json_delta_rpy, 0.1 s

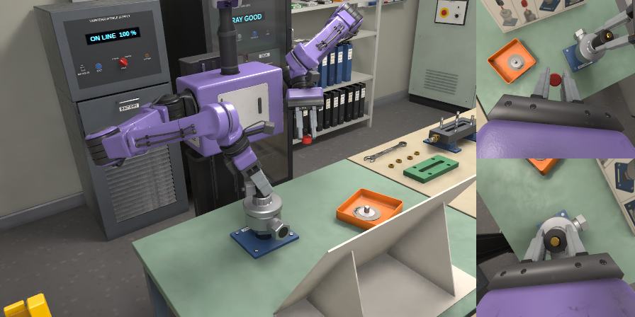R 517 -197 160, 16 44 -88, 94 -34 0, 40. L 473 -23 232, 47 -31 -82, -55 -84 0, 25. Camera 1247 -691 666, -78 45 -44, 53 85 -7

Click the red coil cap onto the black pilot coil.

{"right": {"grip": 0.68}, "left": {"grip": 0.00}}
